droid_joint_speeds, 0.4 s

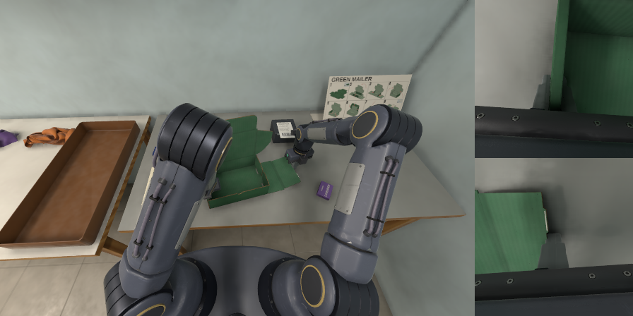R joints 6 50 -3 84 -25 46 -7, 542 -269 18, 0 -1 -100, 28 -96 1, 0. L joints -51 56 -42 127 -1 -5 40, 419 133 21, 38 11 -92, 27 -96 0, 9. Torso joints 535. Base. Head 0 52. Camera 48 -1 721, 61 0 -79, 0 -100 0

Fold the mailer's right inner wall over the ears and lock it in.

[-0.11, -0.18, 0.06, 0.07, 0.09, 0.17, 0.06, 0.86, 0.00, 0.00, 0.00, 0.00, 0.00, 0.00, 0.00, 0.93, -0.001, 0.000, 0.000, 0.000, 0.00, 0.00]
